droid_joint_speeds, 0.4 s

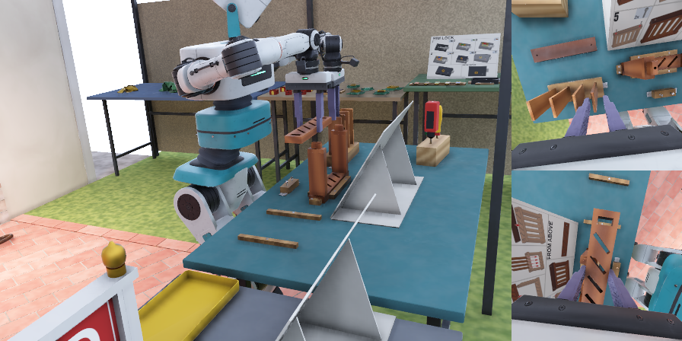R joints 104 30 -89 115 -75 93 -7, 362 -83 234, -1 -1 -100, -100 -5 1, 52. L joints 105 71 -95 136 -80 93 68, 311 262 192, 0 0 -100, 4 -100 0, 32. Torso joints 330. Base. Camera 942 -1405 577, -48 82 -31, 87 49 -8

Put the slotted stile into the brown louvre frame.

[0.01, -0.71, -0.05, -0.62, -0.01, -0.07, 0.08, 0.67, 0.00, 0.00, 0.00, 0.00, 0.00, 0.00, 0.00, 0.75, -0.001, 0.000, 0.000, 0.000]
